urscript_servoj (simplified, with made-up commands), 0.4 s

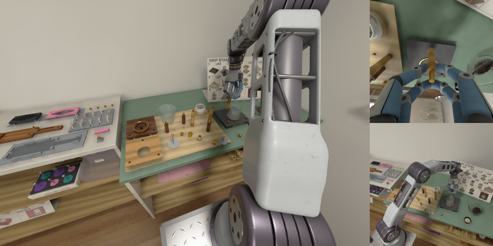R joints 26 40 76 -9 75 57, 836 -303 936, -24 -5 -97, 17 -99 1, 13, tips 18 -14 146, 18 16 146, -18 5 142, -18 -5 142. Torso joints 336. Head -18 43. Camera 315 164 1313, 70 -23 -68, -31 -95 0
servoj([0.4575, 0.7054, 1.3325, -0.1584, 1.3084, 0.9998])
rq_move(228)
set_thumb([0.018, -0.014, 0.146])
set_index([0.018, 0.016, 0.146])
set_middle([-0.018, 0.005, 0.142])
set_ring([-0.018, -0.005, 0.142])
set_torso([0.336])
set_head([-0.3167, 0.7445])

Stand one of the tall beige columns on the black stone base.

servoj([0.4577, 0.7183, 1.3488, -0.1592, 1.2793, 1.0045])
rq_move(255)
set_thumb([0.018, 0.007, 0.135])
set_index([0.018, -0.016, 0.129])
set_middle([-0.018, -0.016, 0.130])
set_ring([-0.018, 0.014, 0.131])
set_head([-0.3194, 0.7440])
